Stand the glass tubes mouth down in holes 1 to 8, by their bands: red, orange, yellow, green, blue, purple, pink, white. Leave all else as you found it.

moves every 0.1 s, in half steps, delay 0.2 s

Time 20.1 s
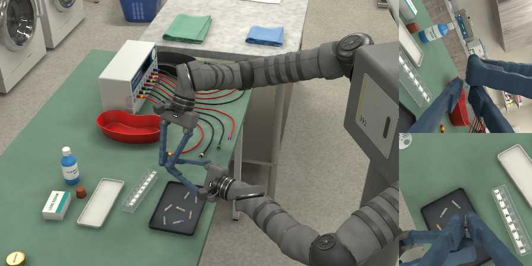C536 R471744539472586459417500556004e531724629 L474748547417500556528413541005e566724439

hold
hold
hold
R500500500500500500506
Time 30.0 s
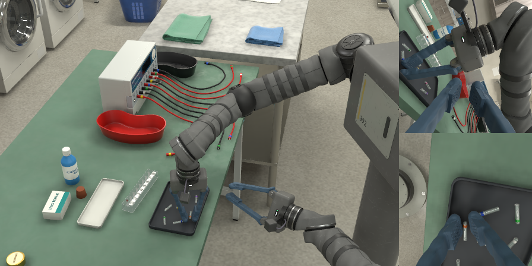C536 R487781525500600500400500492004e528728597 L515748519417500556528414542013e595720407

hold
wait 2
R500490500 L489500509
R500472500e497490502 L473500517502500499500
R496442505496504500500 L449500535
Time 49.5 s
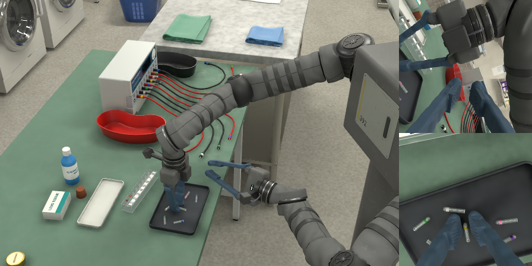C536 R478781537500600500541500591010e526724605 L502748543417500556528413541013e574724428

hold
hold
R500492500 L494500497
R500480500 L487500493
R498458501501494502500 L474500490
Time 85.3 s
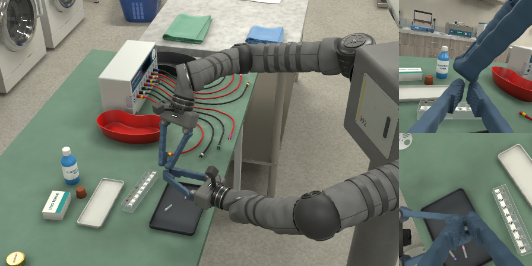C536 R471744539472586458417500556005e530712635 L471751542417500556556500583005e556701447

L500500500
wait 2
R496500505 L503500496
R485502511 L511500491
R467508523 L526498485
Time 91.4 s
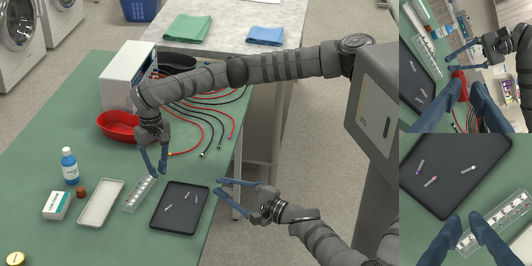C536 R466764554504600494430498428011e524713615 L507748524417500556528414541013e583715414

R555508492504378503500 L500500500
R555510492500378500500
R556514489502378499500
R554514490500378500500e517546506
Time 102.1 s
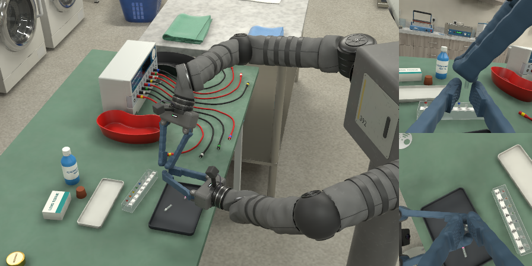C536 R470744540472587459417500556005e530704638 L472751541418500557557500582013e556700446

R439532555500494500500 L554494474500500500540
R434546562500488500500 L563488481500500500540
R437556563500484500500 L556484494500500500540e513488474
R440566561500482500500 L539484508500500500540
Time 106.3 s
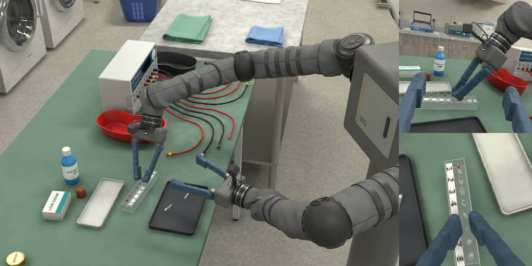C536 R450774560481587454408500539011e532719636 L484748540417500556556500583110e560698439

R549438473503500498500 L546500468561500457460e542540440
R574448461515502494500 L555500463573500450460e554548429
R592468456527502487500 L560500460580500446460e562552427
R603494450540502482500 L560500460582500445468
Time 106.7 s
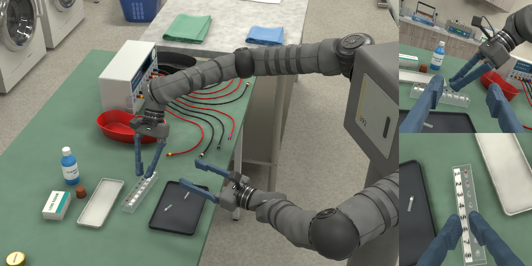C536 R457766556481588456408500539011e532715639 L491748535417500556552464577045e566704430

R605514451547502478500 L557498459578500447500
R601534455551504476500 L548498467565502457500
R592546460551504476500 L536500475549502468500
R569550471544502480500 L522500486529500482500
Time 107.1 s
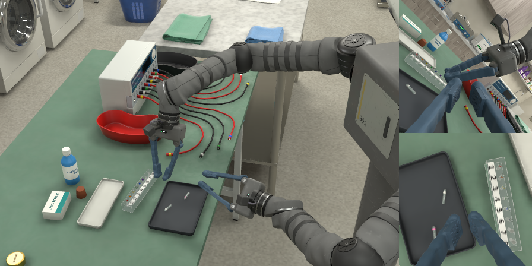C536 R473766548490597478409500541011e528709631 L500748529417501556535422552013e576713420

R545546482534502483500
R523532492 L503500498505500497500
hold
hold
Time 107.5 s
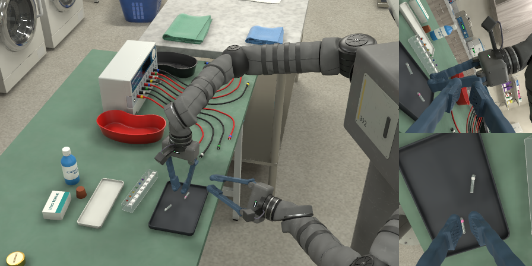C536 R482773545498600497409500542011e523707619 L503748527417500556528414542013e580715417

R502502499502500499500
hold
hold
R501506502
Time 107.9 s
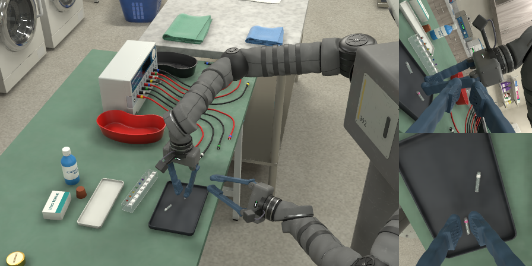C536 R483775544500600500409500542011e523707617 L503748527417500556528413541013e580716417

R500512504
R502526508
R503534510500498500500
R502536508
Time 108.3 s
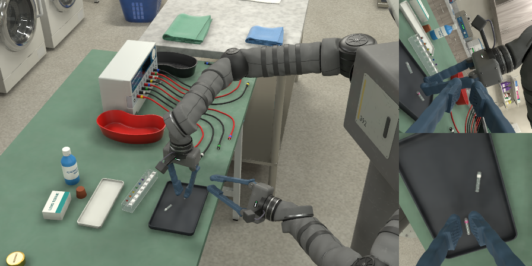C536 R483776545500600500409500542011e523708618 L503748527417500556528414542013e580716417

R502530503500498500496
R500520500
hold
R500506500
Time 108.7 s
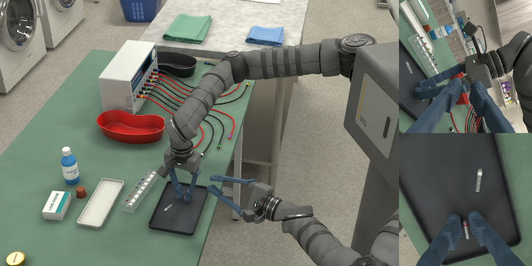C536 R483781546500600500409500541011e524711618 L503748527417500556528414542013e580716417

hold
hold
hold
hold
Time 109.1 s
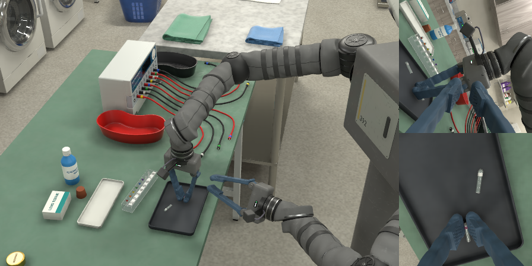C536 R483781546500600500409500541004e524711618 L503748527417500556528414542013e580716417

R501492502 L493500504
R500474500 L484500511e484494513
R497446499497502502500 L465500524
R490422499493504504500 L452500533
R476406495483506510500 L442500539
R464402493471510514500 L437500544
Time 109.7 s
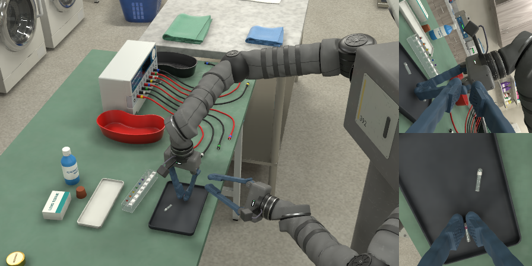C536 R483775546499600498409500542003e524707620 L498748530417500556528414541013e577715420

R455400489461514520500 L436500545e456498552
R452400488455516523500 L434500546e457496554
R454402482455516525500 L436500545e459496555
R457406480456516527500 L437500542e463498553
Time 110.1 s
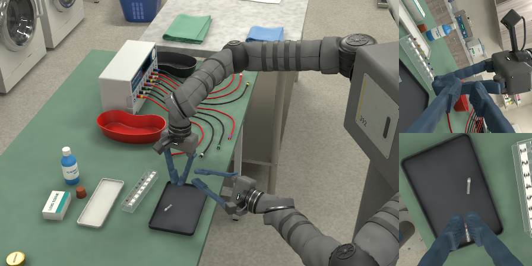C536 R476759544489597480412500548003e526703628 L488748537417500557529414541013e570716429

R471426477463514523500 L449500535e470498544
R487446477471510518500 L462500526
R499470482 L478500514
R501486490491504505500
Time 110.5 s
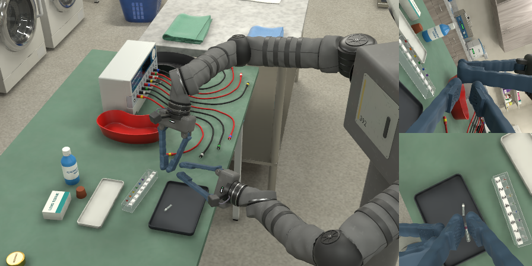C536 R471747541476590463416500555003e529704636 L480748543417500556529414541013e565715436

R501496497497502502500
hold
hold
hold
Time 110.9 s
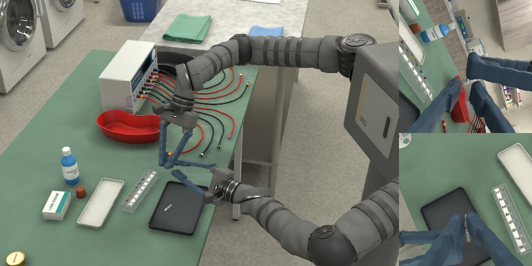C536 R471744539472587459417500556003e530705637 L478748544417500556528414542013e564715437

L497500502
L492500507
L485500511
L483500514
L483500514
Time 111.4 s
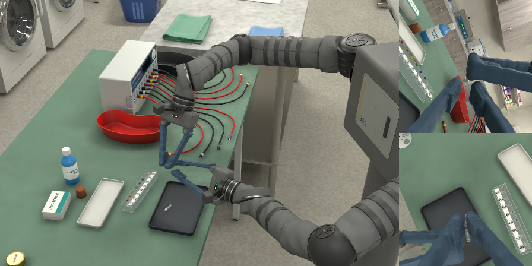C536 R471744539472587459417500556003e530705638 L477748545417500556528414542013e563715438

L485500511
hold
hold
hold
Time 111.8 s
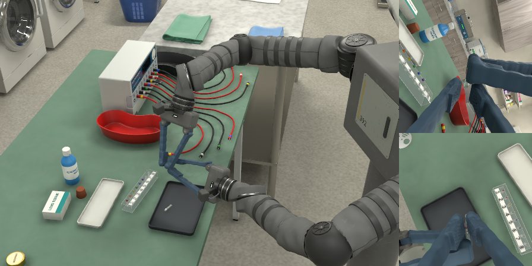C536 R471744539472587459417500556003e530705637 L474748547417500556528414542013e562716441

L500500500500500500494
hold
hold
hold
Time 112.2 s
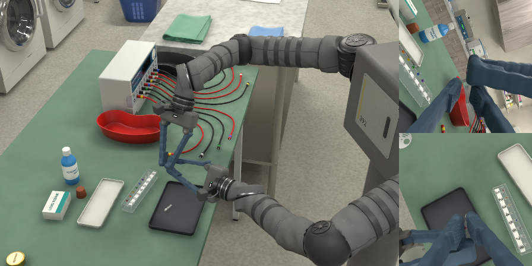C536 R471744539472587459417500556003e530705637 L474748547417500556528414542005e562716441

L500502500500500500497
hold
hold
L500500500
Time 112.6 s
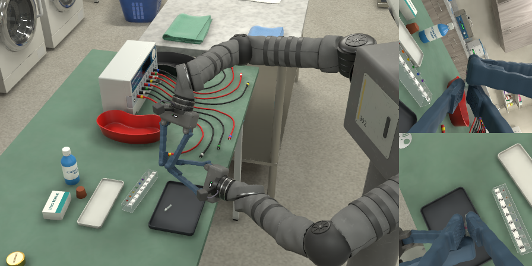C536 R471744539472587459417500556003e530705637 L474748547417500556528414542004e562716441

hold
hold
R500498500500500500506
hold
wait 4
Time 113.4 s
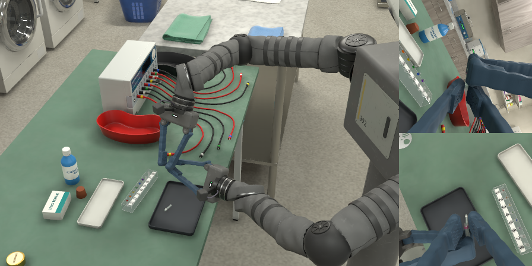C536 R471744539472587459417500556012e530705637 L474748547417500556528414542004e562716441

L500502500493500504500
L499504498480500513500
L495508496457500531500
L491514489429500549500e477450517
L488514482409500562500e472434525
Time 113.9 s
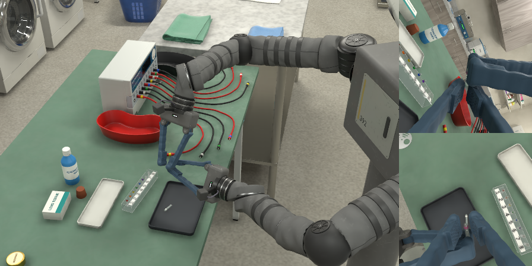C536 R471744539472587459417500556012e530705637 L474748547417500556532417547004e561714441

L486512478398500571500e471424530
L487508480404500565500
L488504482420500554500
R500500500498500501495 L490502487447500536500e492472511
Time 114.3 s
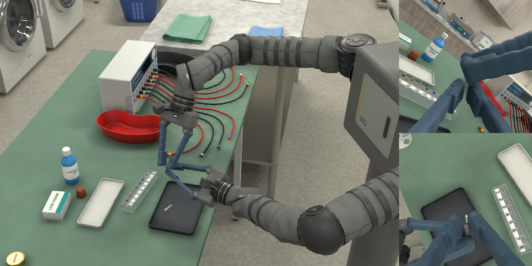C536 R471744539472587459417500556012e530705637 L472751544417500556553464577004e557704445

L495500491470500521500e497490504
hold
R500500500500500500500
L500500500
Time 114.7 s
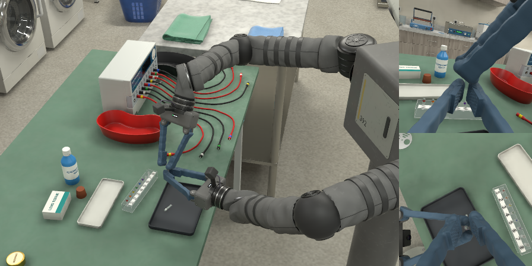C536 R471744539472586458417500556012e530705638 L471751542418500557557500582004e556700447

hold
L500500500500500500507
hold
hold
hold
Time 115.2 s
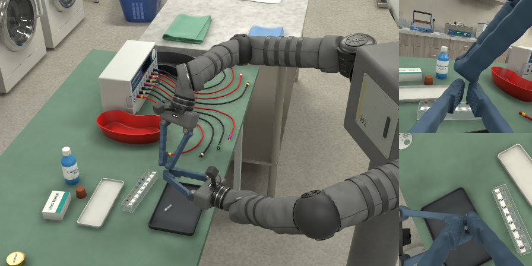C536 R471744539472586458417500556005e530705638 L471751542418500557557500582005e556700447

R493500504 L503500498
R484502511 L512500493
R468510529500498500500 L526500485
R454520549500496500500 L542498477
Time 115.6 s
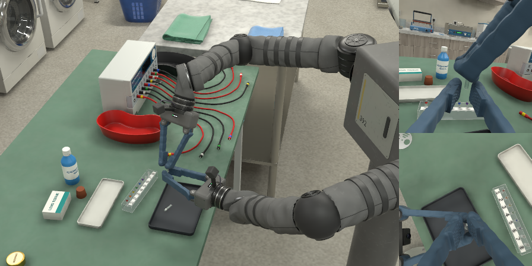C536 R470744540472586459417500556005e530705638 L472751542418500557557501582013e556700446

R442534564500494500500 L554494474500500500540
R441546574500488500500 L563488481500500500540
R444556577500486500500 L556484494500500500540
R448564575500482500500 L539484508502500499540
